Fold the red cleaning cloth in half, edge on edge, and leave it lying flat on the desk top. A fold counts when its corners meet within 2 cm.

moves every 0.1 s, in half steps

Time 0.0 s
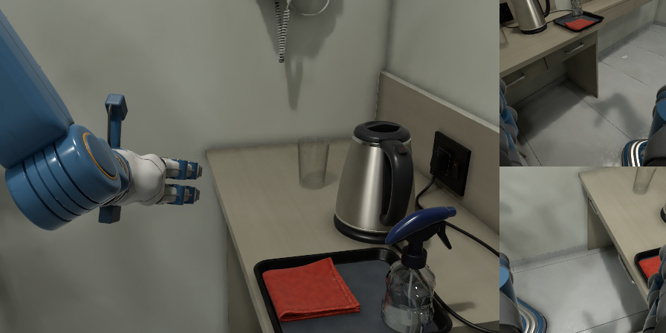C523 R462567400506540591599508490115t500428616i515570617m485570617e414483362 L359574511584525452449504414115t500572616i515429617m485429617e280496510

hold
R510506505497508499500t500505500i500494500m500494500
R525518513493518498500t500511500i500488500m500488500
R537526517491526497500t500511500
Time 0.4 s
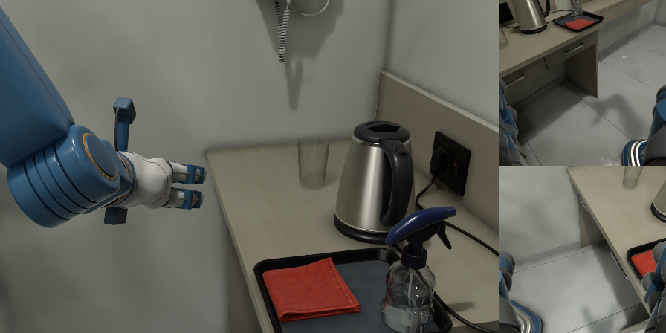C523 R466570402514543589598507481105t500435617i515563618m485563618e414483363 L359574511584525452449504414115t500572616i515429617m485429617e280496510

R545530521489530497500t500510499i500490499m500490499
R547532522487534498500t500510499i500490499m500490499
R549534522487534498500t500511500i500489500m500489500
R547534521487534498500t500511500i500488500m500488500
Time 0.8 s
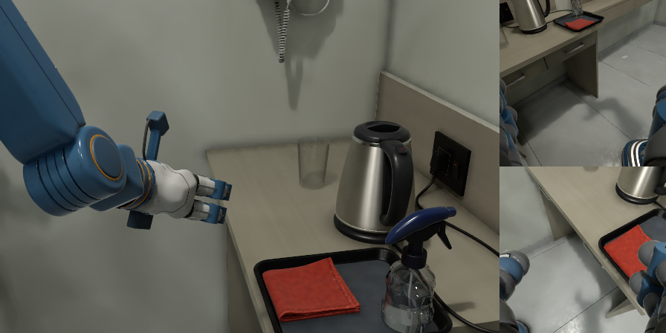C523 R477577407536551578590502457082t500447616i515551617m485551617e416484365 L359574511584525452449504414115t500572616i515429617m485429617e280496510

R547532522487534500500t500512500i500488500m500488500
R549532522486536502500t500511500i500488500m500488500
R550534524486536502500t500502500i500498500m500498500
R550534524486534502500t500509499i500493499m500493499
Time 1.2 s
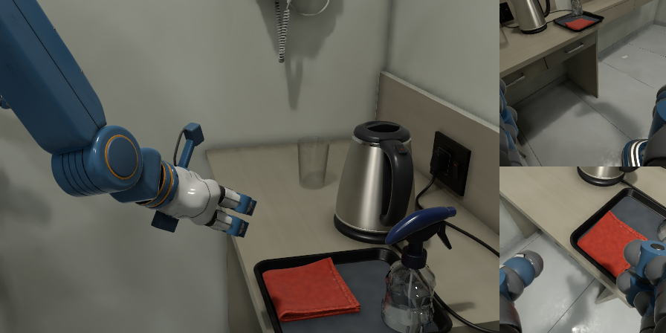C523 R488585413554559561576498435063t500456616i515542618m485542618e419486369 L359574511584525452449504414115t500572616i515429617m485429617e280496510

R549534522487534504500t500504500i500497500m500497500
R549534522487534504500t500507499i500494499m500494499
R550534524487534506500t500513497i500488498m500488498
R550534524490534508500t500501500i500499500m500499500
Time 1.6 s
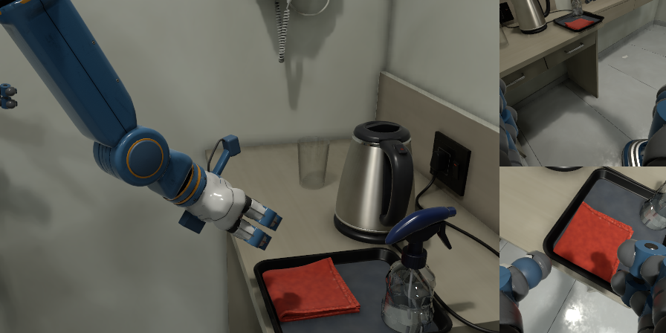C523 R499593418563566540557495418046t500465615i515534616m485534616e425490379 L359574511584525452450504414115t500572616i515429617m485429617e280496510

R552534523490536508500t500497501i500502501m500502501
R549532522490534508500t500494501i500505501m500505501e516526615
R547530522490530508500e507530626
R543522522492528507500e499534614
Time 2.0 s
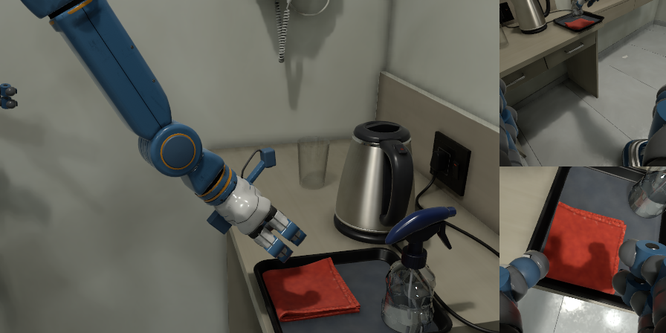C523 R509600423565573520537492407054t500461616i515537617m485537617e429497401 L359575511584525452450504414115t500572616i515429617m485429617e280496510

R535516516495522504500e497534587
R524510509496514501500
hold
hold
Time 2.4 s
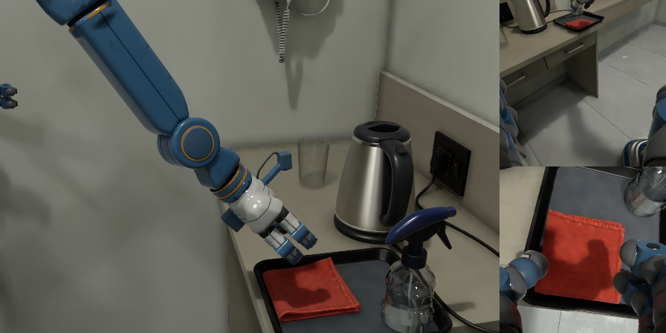C523 R513602425566574513529491405055t500461616i515538617m485538617e429502413 L359574511584525452449504414115t500572616i515429617m485429617e280496510

hold
R505500503500502500500
R528506516500506500500
R554514531499508498500
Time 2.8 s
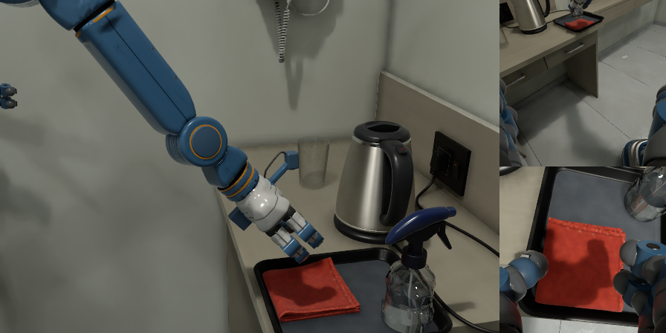C523 R518603427566574511526491404055t500461616i515538617m485538617e429504415 L359574511584525452449504414115t500572616i515429617m485429617e280496510

R567530539501510497500
R567544537501510497500
R546556525499506498500
R523562513499504498500
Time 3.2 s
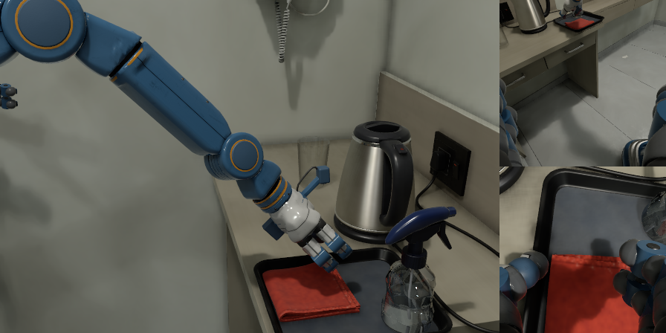C523 R530614434567574507520490402055t500461616i515538617m485538617e434522420 L359575511584525452450504414115t500572616i515429617m485429617e280496510

R509554503
R503540501
R499520498
R499506498
